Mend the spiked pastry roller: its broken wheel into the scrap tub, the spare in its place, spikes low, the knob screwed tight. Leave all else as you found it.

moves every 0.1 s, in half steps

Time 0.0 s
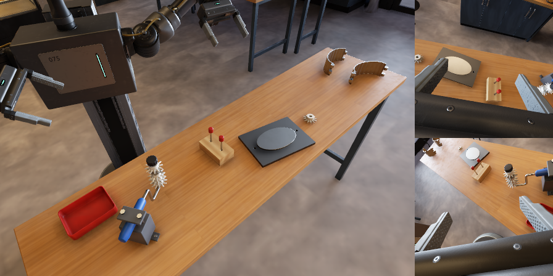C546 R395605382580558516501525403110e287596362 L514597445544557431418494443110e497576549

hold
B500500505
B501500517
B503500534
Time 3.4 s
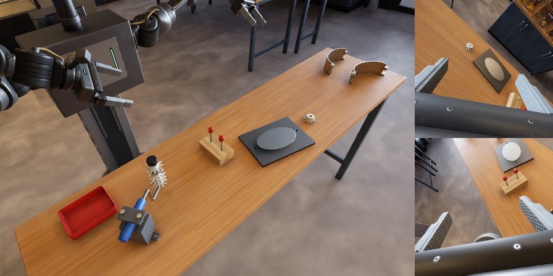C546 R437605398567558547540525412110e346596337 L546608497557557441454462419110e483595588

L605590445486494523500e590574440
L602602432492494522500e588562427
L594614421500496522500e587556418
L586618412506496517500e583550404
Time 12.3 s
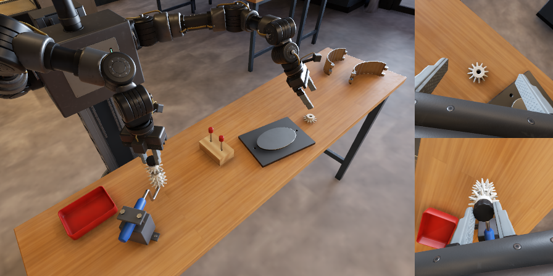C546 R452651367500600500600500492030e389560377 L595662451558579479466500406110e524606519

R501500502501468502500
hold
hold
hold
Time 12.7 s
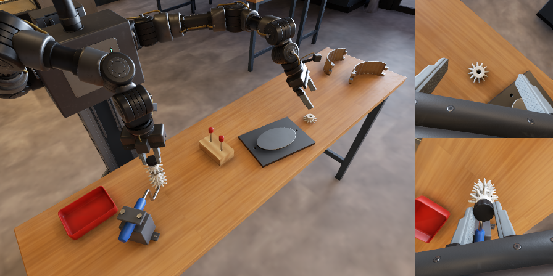C546 R452651367500600500600500506030e389560378 L595662452558579479466500406110e523606519

R501500502500544500511
R501500502500588500500
R501500502501616502500
R500500500501618502500
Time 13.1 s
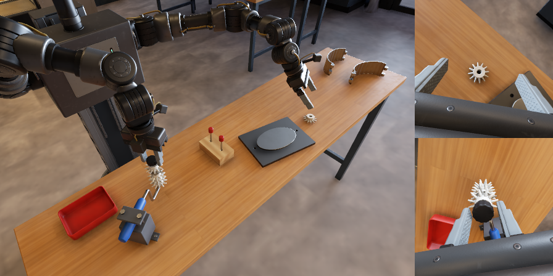C546 R452651368500600500592500461041e389562376 L595663452558579479466500406110e523606519

R499498498500618500500
R497500499500618500500
R498500501500616500500
R500500500500616500500
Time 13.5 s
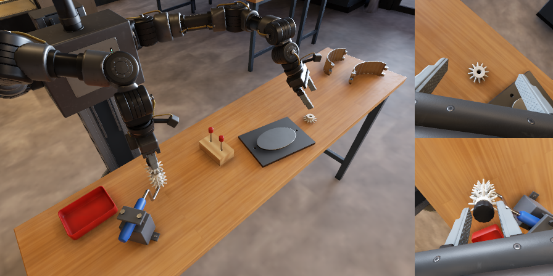C546 R452651368500600500536500407041e390567372 L595662452558579479466500406110e523606519

R500500500500616500500e501514490
R500500500500616500500e499502498
R498500501500616500500
R498500501500616500500e501500502
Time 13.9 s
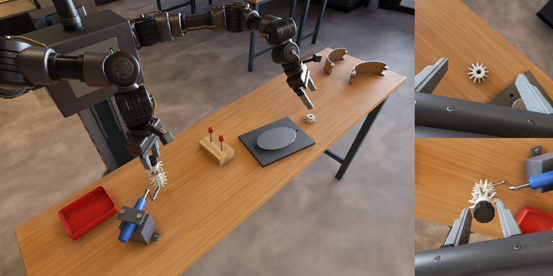C546 R452650368500600500458500409041e390569370 L595663452558579479466500406110e523607519

R500500500500616500500e500500500
R500500500500616500500e500494504
R500500500500616500500e501498502
R497500499500618500500e501498502
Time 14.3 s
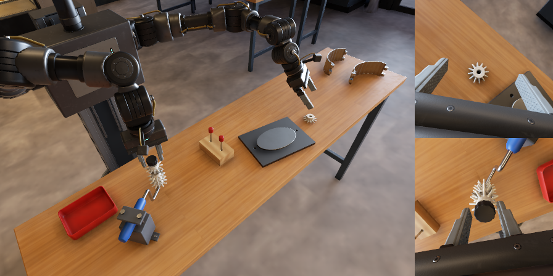C546 R452651368500600500406500465041e390569371 L595663452558579479466500406110e523607519

R500498500500618500500e500502500
R500500500500616500500e500502500
R500500500500616500500e503500501
R500500500500616500500e501498502
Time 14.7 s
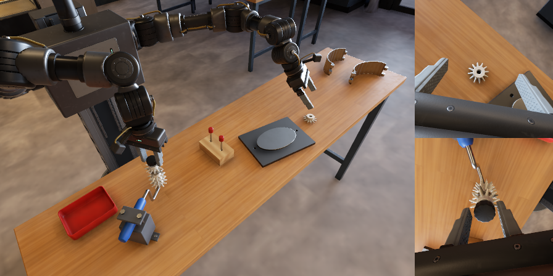C546 R452651368500600500409500542041e390569371 L595662452558579479466500406110e523607519

R500500500500618500500e500498500
R498500501500618500500e502504499
R498500501500616500500e500500500
R500500500500616500500e498498501
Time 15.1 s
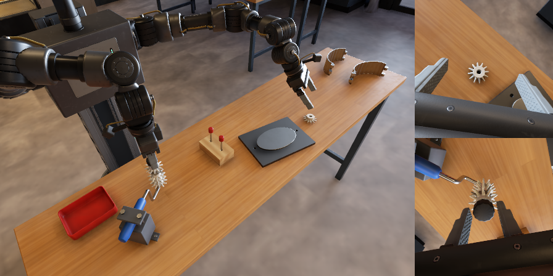C546 R452651368500600500466500594041e390569370 L595663452558579479466500406110e523607519

R499500498500618500500e500500500
R500498500500618500500e500500500
R500500500500616500500
R500500500500600500479e500510493
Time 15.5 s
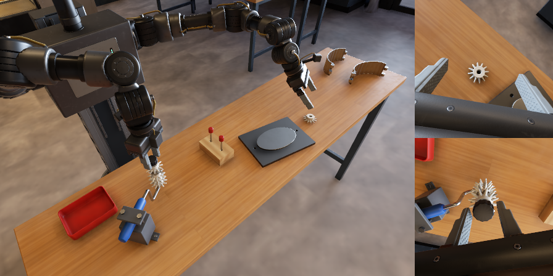C546 R452650368500600500544500590041e390569370 L595662452558579479466500406110e523606519

R497500499500526500500
R499498498500444500500
R498498501500390500500
R498498501500378500500e496472519
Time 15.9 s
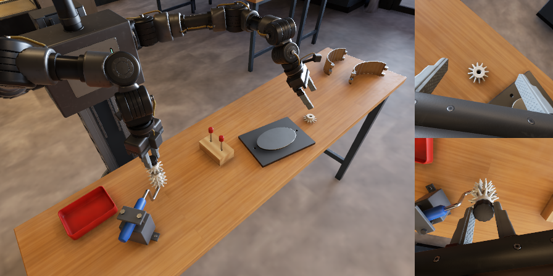C546 R452651368500600500529500596031e390568371 L595662452558579479466500406110e523606519

R498498501500376500500
R500498500500378500500
R500498500500378500500
R499498498500378500500
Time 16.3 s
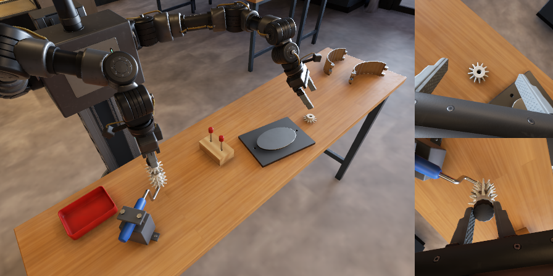C546 R452651368500600500448500586031e389564375 L595662452558579479466500406110e523607519

R499498498500378500500e501486513
R499498498500380500500e500496504
R501498497500380500500e501500502
R501498497500378500500e503502501
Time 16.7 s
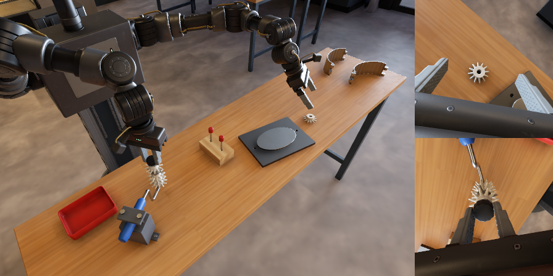C546 R452651368500600500402500520031e389562376 L595662452558579479466500406110e523607519

R501496497500378500500e503500501
R502496496498378501500e502500503
R502496496498380501500e503498505
R502496496500378500500e502498503
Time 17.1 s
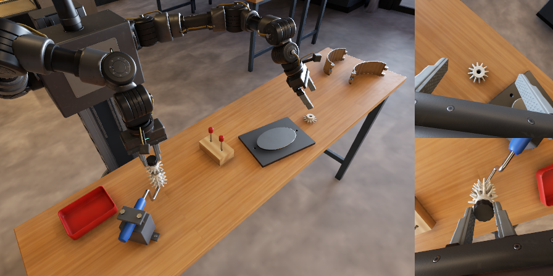C546 R451650368500600500419500441031e389562376 L595662452558579479466500406110e523607519

R503496498500378500500e501498502
R503496498499378498500e501498502
R503496498499378498500e499498503
R504496500499378498500e499498503
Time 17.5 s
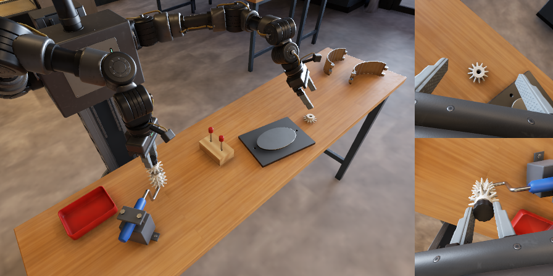C546 R451650368499600500489500401031e389562376 L595662452558579479466500406110e523607519

R504496500499380498500e500500500
R504496500499378498500e498498501
R504496500501378497500e499496503
R504496500501376497500e500498500
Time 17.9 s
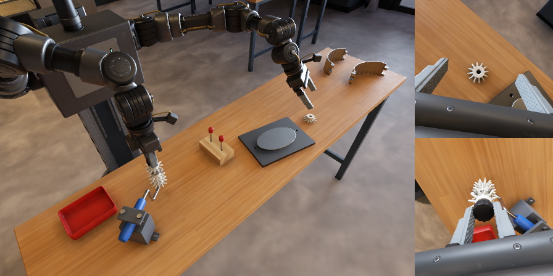C546 R451650367499600500565501424031e389562377 L595662452558579479466500406110e523607519

R504496502499376498500e499498498
R504494502500378500500
R504494502502378499500
R502494503502386499500
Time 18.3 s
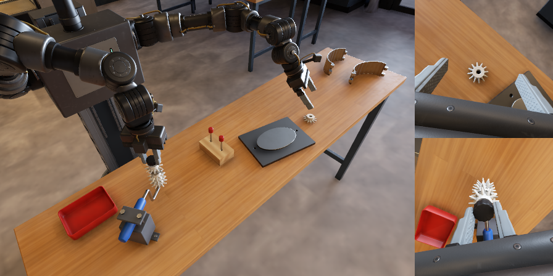C546 R452650367499600500600501497031e389560378 L595662451558579479466500406110e524606519

R502494503500424500500
R501494502500468500500
hold
hold
